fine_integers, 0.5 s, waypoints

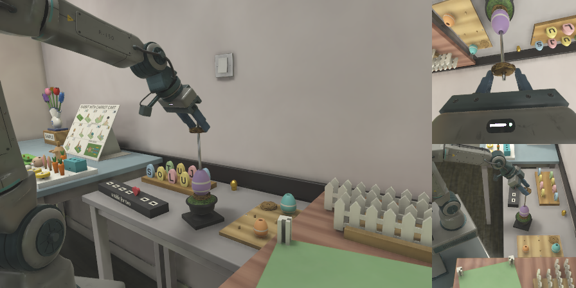R 422 -244 284, 54 -36 -76, 56 83 0, 49. Base. Camera -323 -451 381, 96 20 -19, 20 -98 -4
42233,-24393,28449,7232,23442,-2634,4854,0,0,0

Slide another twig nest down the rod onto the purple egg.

42295,-24420,18836,7231,23450,-2639,4287,8,0,0
